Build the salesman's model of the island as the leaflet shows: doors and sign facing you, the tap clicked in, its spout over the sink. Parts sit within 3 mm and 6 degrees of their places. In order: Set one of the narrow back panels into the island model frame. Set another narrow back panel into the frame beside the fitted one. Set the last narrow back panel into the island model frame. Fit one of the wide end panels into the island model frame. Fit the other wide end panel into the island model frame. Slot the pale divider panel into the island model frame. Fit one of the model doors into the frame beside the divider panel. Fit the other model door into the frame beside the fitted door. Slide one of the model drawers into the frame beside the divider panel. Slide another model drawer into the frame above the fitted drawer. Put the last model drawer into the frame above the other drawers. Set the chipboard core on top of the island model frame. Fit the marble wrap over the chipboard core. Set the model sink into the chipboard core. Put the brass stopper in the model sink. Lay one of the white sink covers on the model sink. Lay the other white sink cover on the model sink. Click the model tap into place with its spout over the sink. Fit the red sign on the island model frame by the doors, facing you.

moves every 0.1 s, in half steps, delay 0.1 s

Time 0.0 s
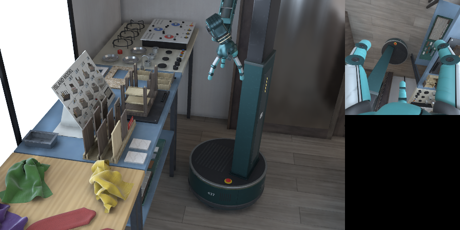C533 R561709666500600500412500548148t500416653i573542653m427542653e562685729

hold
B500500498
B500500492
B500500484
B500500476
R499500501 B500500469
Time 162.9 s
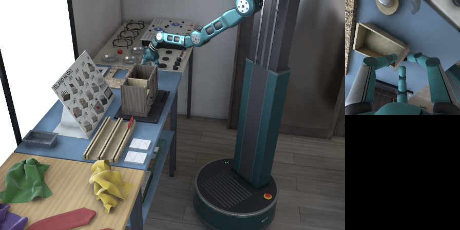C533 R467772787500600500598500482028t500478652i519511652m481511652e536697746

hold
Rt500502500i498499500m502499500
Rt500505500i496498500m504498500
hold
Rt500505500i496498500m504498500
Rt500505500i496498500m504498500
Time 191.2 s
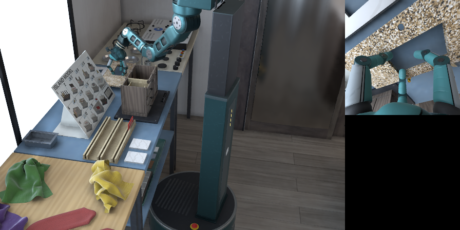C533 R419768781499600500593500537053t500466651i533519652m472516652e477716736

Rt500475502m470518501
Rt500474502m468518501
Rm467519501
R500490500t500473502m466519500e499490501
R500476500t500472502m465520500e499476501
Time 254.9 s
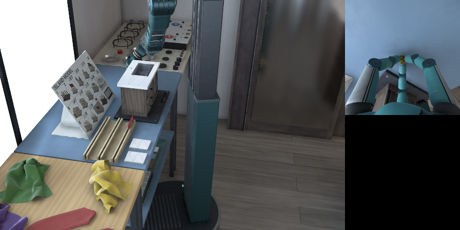C533 R445776770500600500600500499011t500486652i513507653m488507653e476691711

Rt500500501i495497500m501500500
Rt500502499i496498498m504498498
Rt500506497i492496495m508495495
Rm509495495
Rt500506497
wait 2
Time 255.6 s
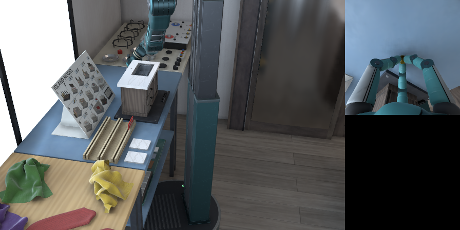C533 R445776769500600500600500499008t500488652i511506652m490506653e476691711

R500474500500502500500
R500446503500504503500
R501420501499506507500
R506400497497508508500t500506497i491495495m509494495
R513392490497510506500t500507496i490494494m510494494
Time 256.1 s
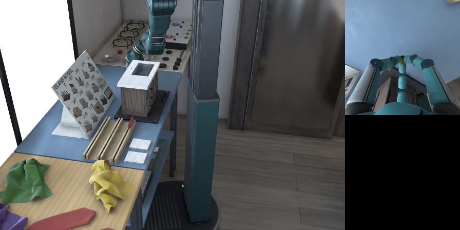C533 R445763770496600499600504496007t500488652i511506652m490506653e478696705

R516392482497510506500t500508496m511493494
R520396472497510503500m510493494
R526402461497510500500
R531408449497510497500
R533412442499510496500
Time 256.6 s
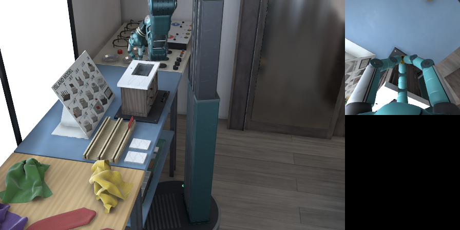C533 R450737764493600499599507488007t500488652i510506652m490506652e481700700

R536420434499510496500
R537432432499514493500
R529454444499522493500
R517474455499528496500
R510492459497524497500
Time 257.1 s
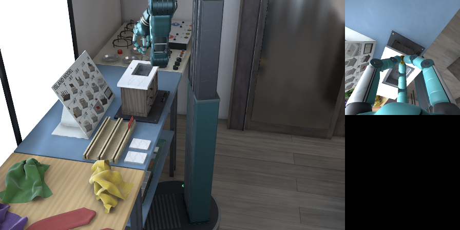C533 R459718747498600500597502474007t500488652i510506652m490506652e483703693

R506506458499514499500
R500524452499498499500
R497540443499488499500
R497552432500494500500
R499556422500506500500
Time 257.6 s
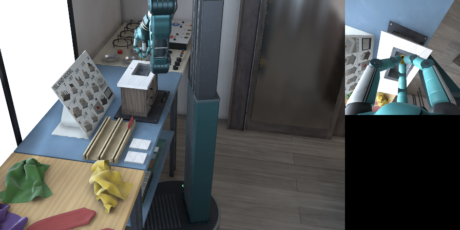C533 R460723733499600499595501468007t500488652i510506652m490506652e485709675

R500546432500510497500
R503532452501508499500
R502516476500506500500
R500506494
hold
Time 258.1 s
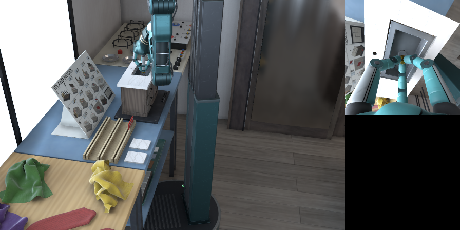C533 R461732719500600500592500462007t500488652i510506652m490506652e487711659

hold
hold
hold
hold
hold
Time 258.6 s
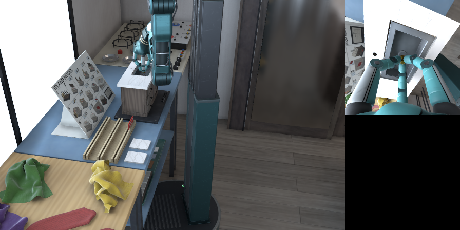C533 R461732720500600500592500461007t500488652i510506652m490506652e487711659

hold
R501506501
R500514500
R500516500m510493493
R500512500m510493493
